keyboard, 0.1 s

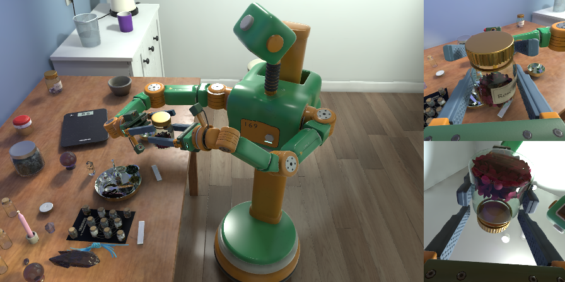R -144 559 785, 75 -46 -47, 54 1 84, 78. L -153 608 790, -83 28 49, 51 0 86, 60. Camera 812, 0 63 78, 100 1 0

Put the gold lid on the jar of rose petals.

R> d1 f3 s1 i2 j2 L> f2 s1 x10
